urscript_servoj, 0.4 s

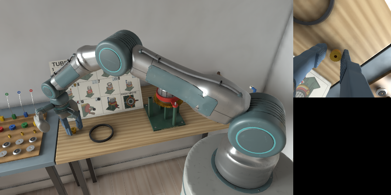R joints -66 66 62 0 52 20, 315 650 20, 0 -1 -100, -73 69 0, 36. Torso joints 187. Base. Camera -370 258 727, 80 4 -60, 4 -100 -3
servoj([-1.1586, 1.1581, 1.0736, -0.0032, 0.9109, 0.3460])
rq_move(152)
set_torso([0.187])
set_base([0.000, 0.000, 0.0000])

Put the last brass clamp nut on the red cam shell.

servoj([-1.1584, 1.1586, 1.0718, -0.0026, 0.9136, 0.3455])
rq_move(250)
set_base([0.000, 0.000, -0.0001])
